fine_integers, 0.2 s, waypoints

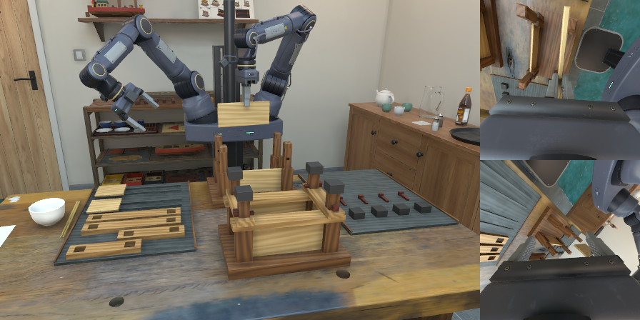R 420 -365 295, -18 71 -69, -69 41 60, 103. L 433 -11 335, 2 0 -100, -99 -14 -2, 7. Base. Camera 1673 -254 562, -93 16 -34, 18 98 0
42050,-36511,29453,-11371,25206,11765,10300,43256,-1107,33506,-23582,20544,-329,726,0,0,0

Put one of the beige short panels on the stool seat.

42143,-39702,27723,-14485,25085,9096,10300,42749,492,31845,-22368,22028,-102,26,12,15,2
